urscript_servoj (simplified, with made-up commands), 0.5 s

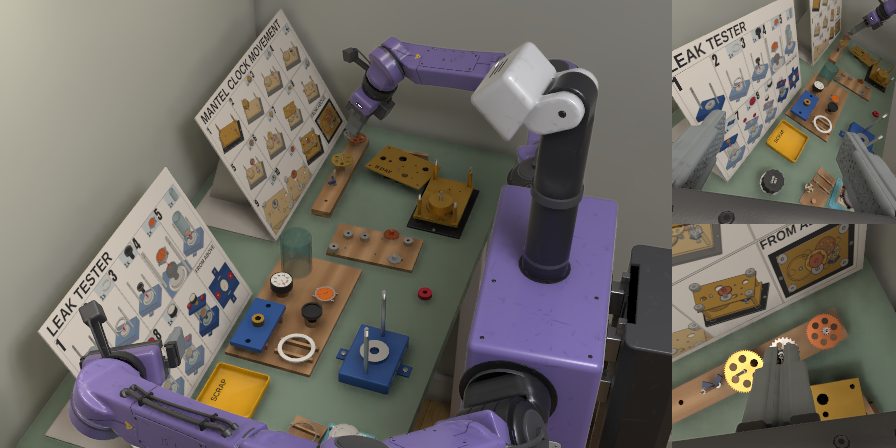R joints 75 94 94 79 72 64 -9, 472 -685 102, 39 -16 -91, -37 -93 0, 3. L joints 146 49 28 91 23 -66 124, 562 193 343, 19 -85 -50, -94 -30 16, 94. Torso joints 785. Base. Camera 51 1129 1461, 19 -73 -66, -97 -24 0
right: servoj([1.3043, 1.6341, 1.6459, 1.3745, 1.2562, 1.1204, -0.1588])
right: rq_move(246)
left: servoj([2.5443, 0.8637, 0.4971, 1.5963, 0.4006, -1.1490, 2.1653])
left: rq_move(0)
set_torso([0.785])
set_base([0.000, 0.000, 0.0000])

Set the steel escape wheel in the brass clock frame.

right: servoj([1.3324, 1.6571, 1.6765, 1.4042, 1.2174, 1.1908, -0.1694])
right: rq_move(254)
left: servoj([2.5452, 0.8647, 0.4966, 1.5970, 0.4002, -1.1491, 2.1653])
